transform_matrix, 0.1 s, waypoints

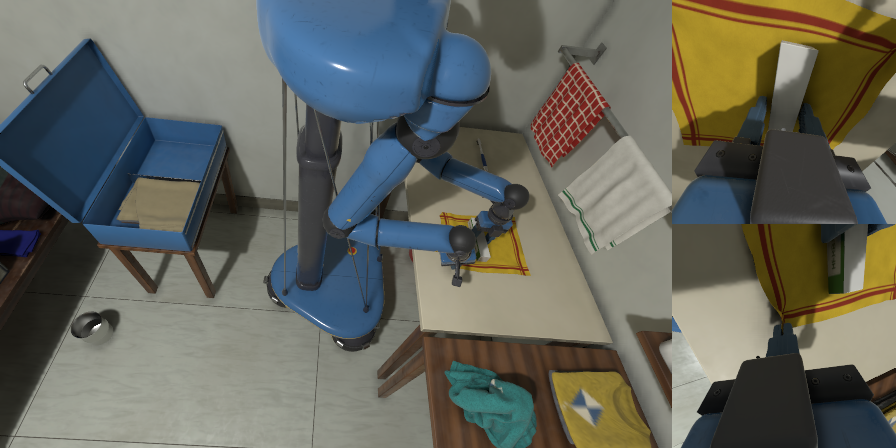R 344 -199 310, 34 21 -92, 94 0 34, 2. L 454 -84 304, 0 0 -100, -100 0 0, 48. Base. Camera -110 -730 1215, 6 58 -81, 99 4 10
right matrix: -0.072 0.939 0.336 0.344 0.978 0.000 0.209 -0.199 0.197 0.343 -0.918 0.310; gripper: 0.002
left matrix: 0.001 -1.000 -0.004 0.454 -1.000 -0.001 0.000 -0.084 0.000 0.004 -1.000 0.304; gripper: 0.048
base: 0.000 0.000 0.000

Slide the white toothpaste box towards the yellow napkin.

right matrix: -0.070 0.938 0.339 0.344 0.978 -0.002 0.209 -0.198 0.197 0.346 -0.917 0.311; gripper: 0.000
left matrix: 0.001 -1.000 -0.003 0.455 -1.000 -0.001 0.000 -0.082 0.000 0.003 -1.000 0.323
